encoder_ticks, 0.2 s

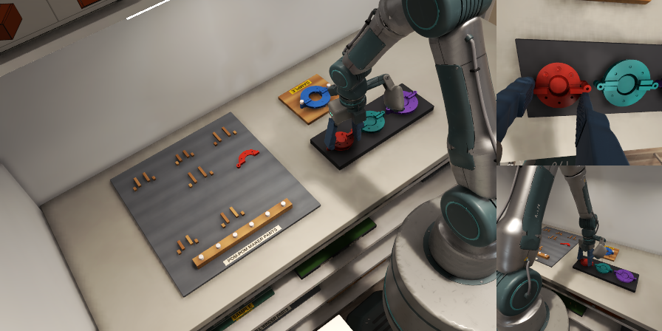R joints 7 25 125 -12 32 -158, 446 -82 49, -4 -11 -99, -32 -94 11, 66. Torso joints 145. Base. Camera -142 602 1074, 54 -30 -78, -60 -79 -11
2133,2331,3475,1910,2408,250,66,145,0,0,2048

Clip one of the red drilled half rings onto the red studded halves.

2133,2334,3476,1909,2404,252,61,145,0,0,2048
